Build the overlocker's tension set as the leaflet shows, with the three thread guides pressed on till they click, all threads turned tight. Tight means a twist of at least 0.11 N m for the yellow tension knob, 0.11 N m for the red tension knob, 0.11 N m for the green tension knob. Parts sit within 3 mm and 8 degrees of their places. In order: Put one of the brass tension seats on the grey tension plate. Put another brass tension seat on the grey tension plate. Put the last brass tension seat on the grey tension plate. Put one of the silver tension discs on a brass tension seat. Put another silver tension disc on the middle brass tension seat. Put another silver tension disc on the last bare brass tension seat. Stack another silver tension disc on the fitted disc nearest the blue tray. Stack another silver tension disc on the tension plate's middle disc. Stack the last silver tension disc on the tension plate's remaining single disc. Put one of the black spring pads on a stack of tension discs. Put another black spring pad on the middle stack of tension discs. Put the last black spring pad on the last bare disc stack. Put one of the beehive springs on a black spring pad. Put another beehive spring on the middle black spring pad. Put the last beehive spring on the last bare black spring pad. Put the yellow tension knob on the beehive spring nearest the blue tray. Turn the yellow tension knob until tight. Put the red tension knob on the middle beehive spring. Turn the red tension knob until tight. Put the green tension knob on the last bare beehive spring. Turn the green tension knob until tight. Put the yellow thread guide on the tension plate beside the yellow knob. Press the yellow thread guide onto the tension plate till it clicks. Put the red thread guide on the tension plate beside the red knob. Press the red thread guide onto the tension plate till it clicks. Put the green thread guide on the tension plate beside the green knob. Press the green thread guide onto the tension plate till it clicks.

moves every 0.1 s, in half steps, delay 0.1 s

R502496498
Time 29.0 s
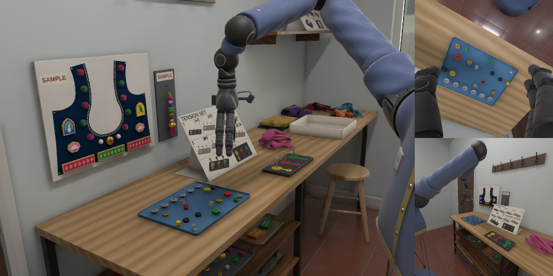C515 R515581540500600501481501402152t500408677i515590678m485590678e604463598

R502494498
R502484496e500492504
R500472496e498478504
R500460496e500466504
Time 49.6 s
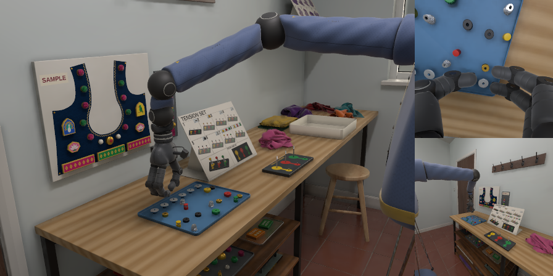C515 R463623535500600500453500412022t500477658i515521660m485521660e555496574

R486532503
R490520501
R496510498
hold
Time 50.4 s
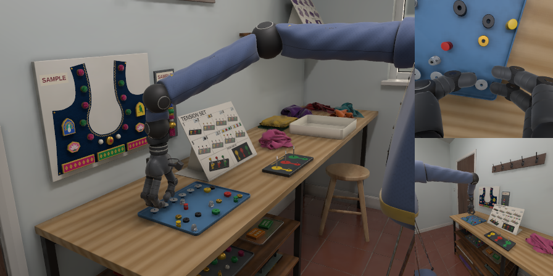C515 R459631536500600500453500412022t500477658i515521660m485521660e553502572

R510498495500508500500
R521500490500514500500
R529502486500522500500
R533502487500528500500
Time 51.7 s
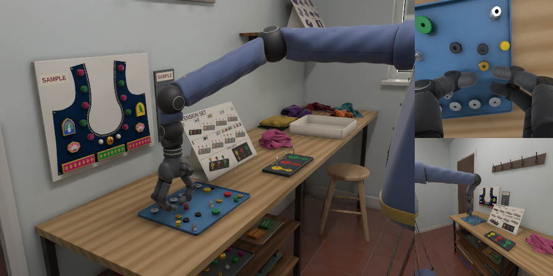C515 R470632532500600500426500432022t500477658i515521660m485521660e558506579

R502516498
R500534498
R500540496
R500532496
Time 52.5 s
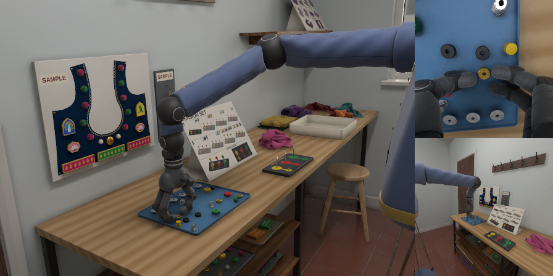C515 R471641532500600500426500432022t500477658i515521660m485521660e558512579

Rt500505500i500496500m500496500
Ri500495500m500495500
Rt500505500i500495500m500495500
Rt500503500i500495500m500495500
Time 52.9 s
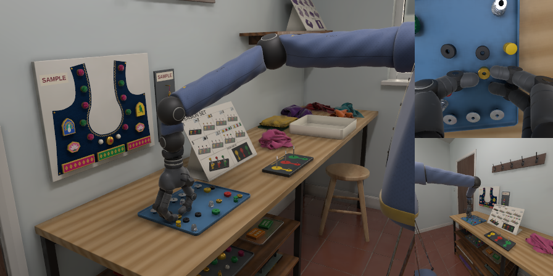C515 R471641532500600500427500432014t500481658i515518660m485518660e558512579

Rt500498500i500499500m500495500
Rm500495500
Ri500500499m500495500
Rm500495500
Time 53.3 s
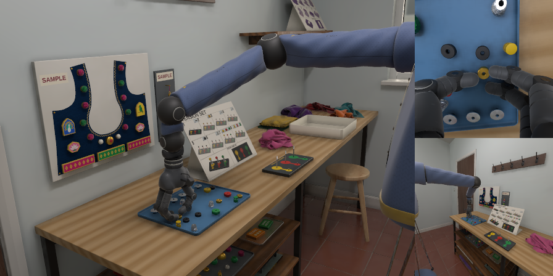C515 R471641532500600500427500432012t500480659i515517660m485512660e558512579

Rt500501500i500499500m500498500
Rt500503499i500498499m500500499
Rt500504500i500497500m500497500
Rt500501500i500499500m500499500
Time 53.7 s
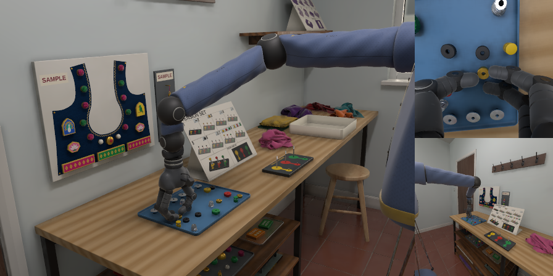C515 R471641532500600500427500432010t500481659i515516660m485509660e558512579

Rt500503499i500498499m500498500
Ri500497498m500499499
Rt500504498i500496498m500498499
R500488498
R502474498e500486502
R502458498e502472504
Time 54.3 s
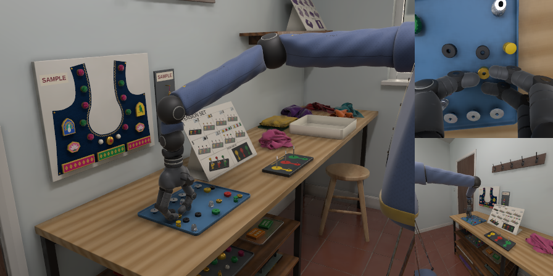C515 R471640532500600500426500432007t500482659i515517661m485506659e558511579

R504448500
R515438511
R528432528498498498500
R548440548498496498500
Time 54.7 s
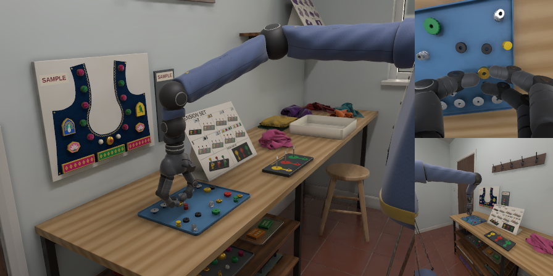C515 R472630533499600501427500432007t500482659i515517661m485506659e560504581

R561454561e563466559
R570472572500496500500e567474560
R574484574e570484558
R574494574500496498500e573494558
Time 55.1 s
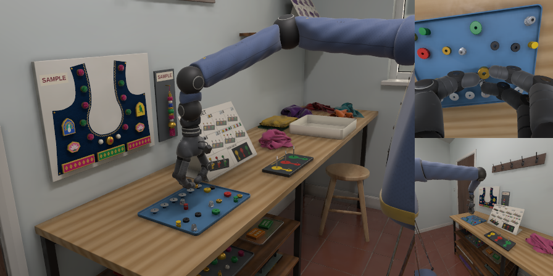C515 R487619549499600500429499430007t500482659i515517661m485506659e574496594

R574498576500496498500e578496557
R574496578500496498500e578496553
R576496576500496498500e582496551
R576498574500494498500e579498545
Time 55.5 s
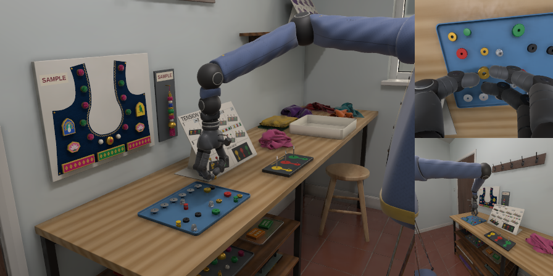C515 R501619564499600500431500428007t500482659i515517661m485506659e592494607

R576498576e581494541
R574498576500496500500e585496539
R574496576500494500500e583498535
R576496576500494498500e586502533
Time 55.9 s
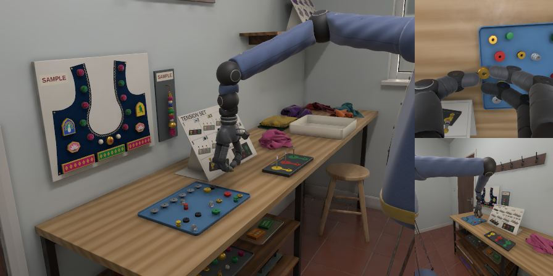C515 R520619583499600500434499425007t500482659i515517661m485506659e611492617

R574498576502496498500e584500529
R574498574502496500500e584500525
R574496574500496500500e583500521
R574496576500496498500e583502519
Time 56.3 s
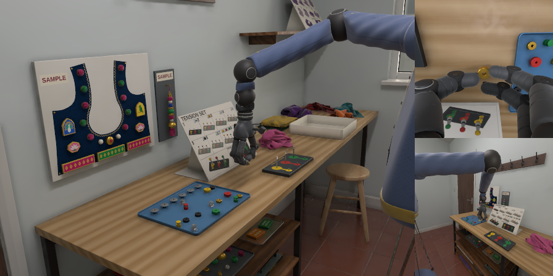C515 R536619601499600500437500423007t500482659i515517661m485506659e631491624

R574496576502496498500e579502515
R574498576502496498500e579502513
R574496576500496500500e583506511
R572496574e578508508
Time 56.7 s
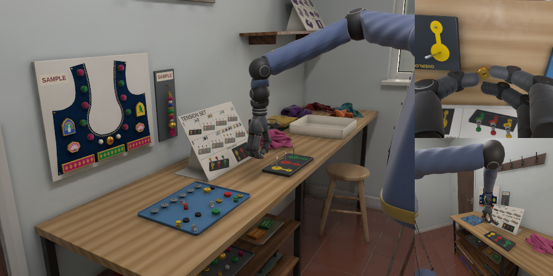C515 R553619618500600500439500421007t500482659i515517661m485506659e649491627

R569498568502498498500e566508505
R556498557502498498500e552504502
R545500544e540506501
R532504531500498500500e526508500
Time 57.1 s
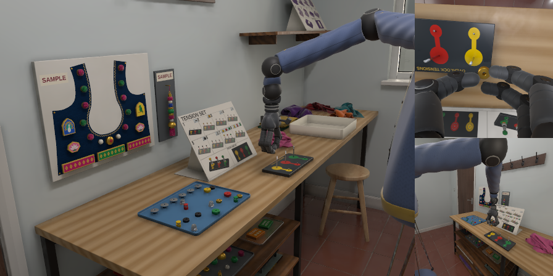C515 R567620633500600500440500420007t500482659i515517661m485506659e665491628

R520506520
R509502507
hold
hold
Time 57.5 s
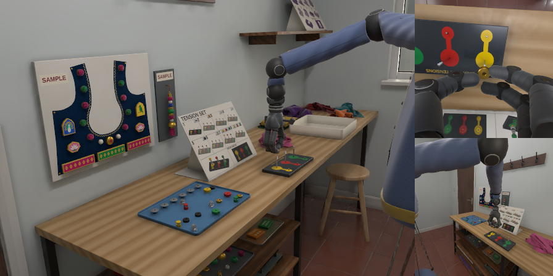C515 R571621637500600499441499419007t500482659i515517661m485506659e670492628

R500502494502500498500
R501506492
R500506494
R500506496
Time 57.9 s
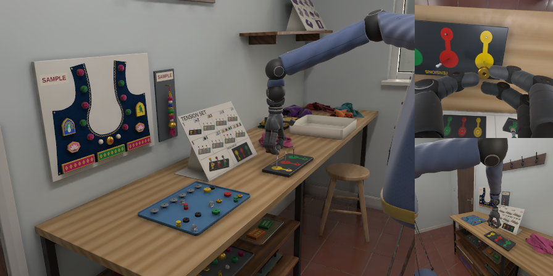C515 R571622636501600500441501419007t500482659i515517661m485506659e669493628

R500506496
R500506498
R500506498
R500508496
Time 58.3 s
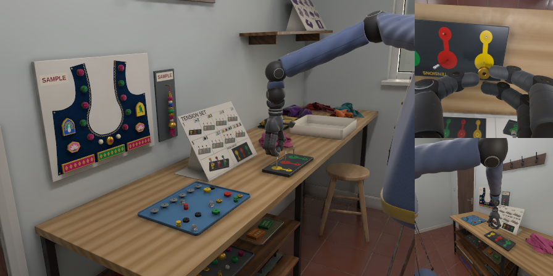C515 R571624636500600500441501419007t500482659i515517661m485506659e668494628

R502512496
R502516498
R500522498500500502500
R498526498
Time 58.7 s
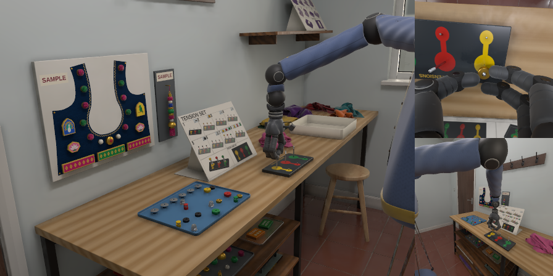C515 R571628636500600500441500419007t500482659i515517661m485506659e668495629

R500528498e490512501
R500528496
R500524496
R502518498
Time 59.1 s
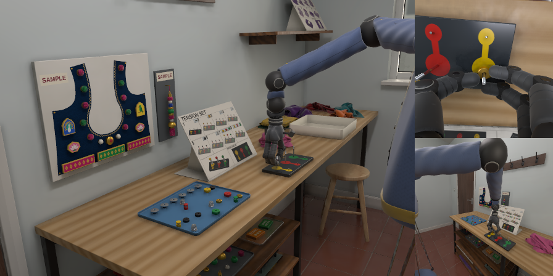C515 R570635636500600500441500419007t500482659i515517661m485506659e666498629

R502512498t500502499
R500508498
hold
hold
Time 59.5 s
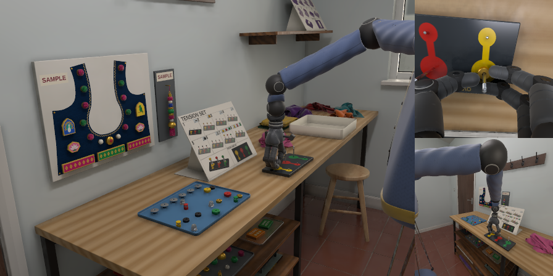C515 R571638636500600500441500419007t500482659i515517660m485506659e666500629

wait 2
Ri500497499
Rt500501500i500499500
Rt500499500i500501500m500501500
R500498496t500497500i500502500m500503500
Rt500496500i500504500m500504500
Rt500495500i500505500m500505500
Rm500513501
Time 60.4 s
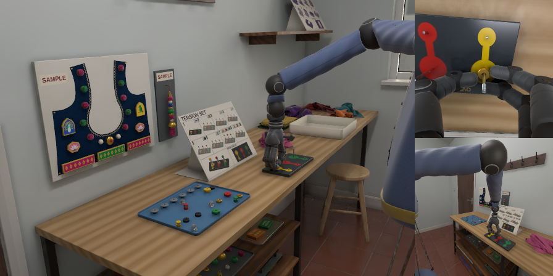C515 R571638636500600500441500419013t500478659i515520661m485509659e665500629

Rt500499500i500501500
hold
hold
R500494498
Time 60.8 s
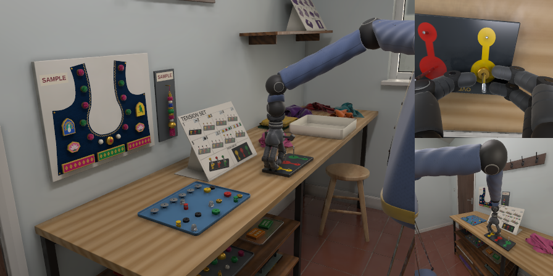C515 R571638636500600500441500419022t500476659i515522660m485521660e665500629

R500482498
R500468498
R500450496
R502438496
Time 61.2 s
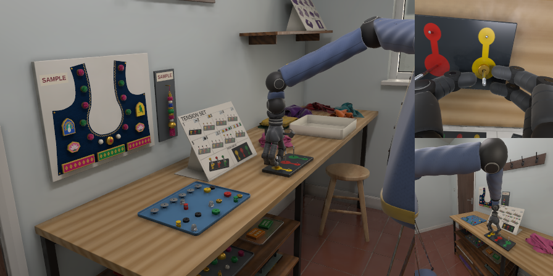C515 R570635636499600500441500419022t500477659i515521660m485521660e667499629

R498436496e506470497
R495444492500498498500
R484458477500496498500
R471470462500494498500
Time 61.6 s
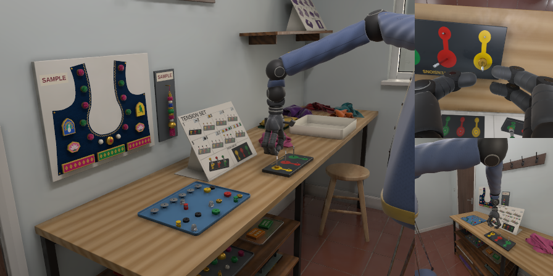C515 R570621635500600500442500419022t500477659i515521660m485521660e669493628

R458480446500488500500
R447484433500484500500
R440490423500480500500e432492496
R434494418500478500500e422490494
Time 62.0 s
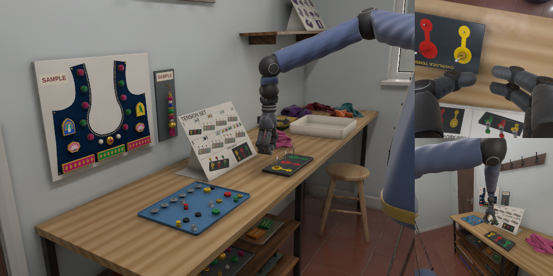C515 R560618623500600501450500413022t500477659i515521660m485521660e661490628

R433496414500476500500e420494491
R435498414500474500500e423498490
R435496416498472500500e419496485
R435496416498472500500e419498483
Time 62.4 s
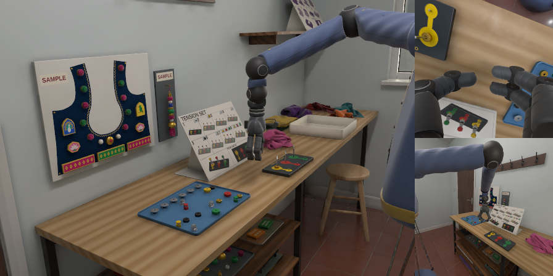C515 R545618605500600501468501405022t500477659i515521660m485521660e643488626

R435498416500472500500e419500481
R437498417500472500500e418500477
R435500414500472500500e418504475
R435502414500472502500e418504471
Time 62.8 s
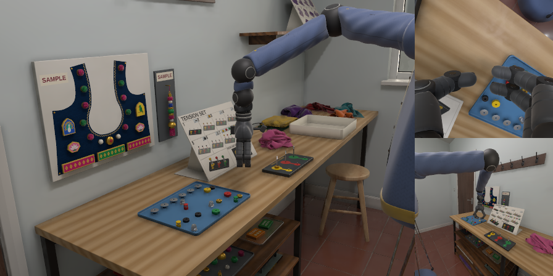C515 R530618587501600501489501401022t500477659i515521660m485521660e624486621

R435506416500474502500e416506467
R436512419500476500500e417512465
R442524425498480500500e423518466
R449534434498482500500
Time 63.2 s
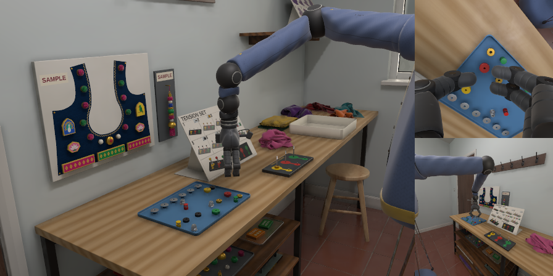C515 R518620571500600501506501400022t500477659i515521660m485521660e604487613

R462540451500486502500
R475542466500490502500
R487536483
R497524492500498502500
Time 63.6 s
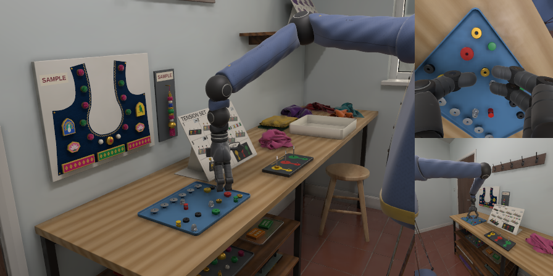C515 R509629560501600500517500402022t500477659i515521660m485521660e592493607

R502512496
hold
hold
hold
hold
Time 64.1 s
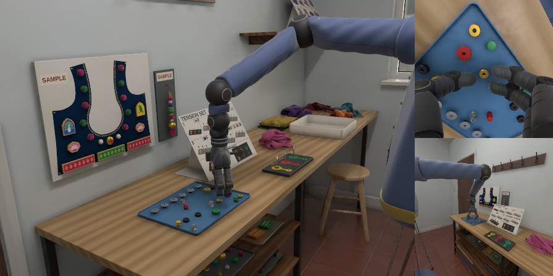C515 R508633559500600500518500402022t500477659i515521660m485521660e591496607

hold
R500498500
hold
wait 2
R500516496
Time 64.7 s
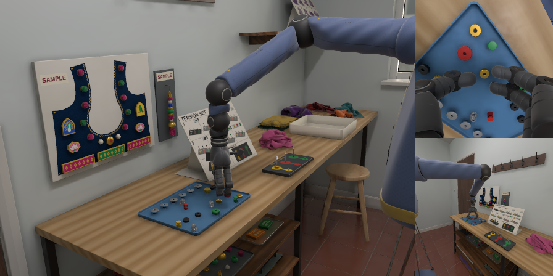C515 R508633560500600500518500402022t500477659i515521660m485521660e591496607

R498534494
R498538496
R500530496e490518495
R502516496e492508495
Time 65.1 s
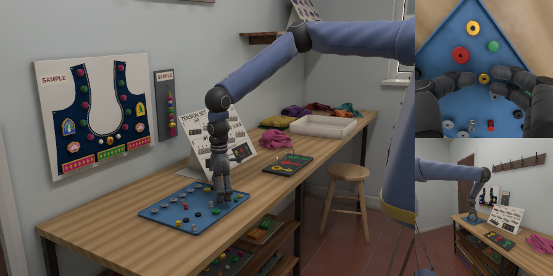C515 R508640559500600500518500402022t500477659i515521660m485521660e589500606

Re496506498
hold
hold
Rt500506500i500495500m500496500
Rt500507500m500495500
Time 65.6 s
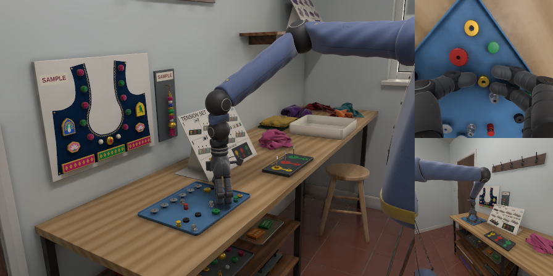C515 R508641559500600500518500402022t500477659i515521660m485521660e589500606

Ri500494500m500495500
Rt500504500i500494500m500495500
Rt500498499i500494499m500500499
Ri500494499m500500499
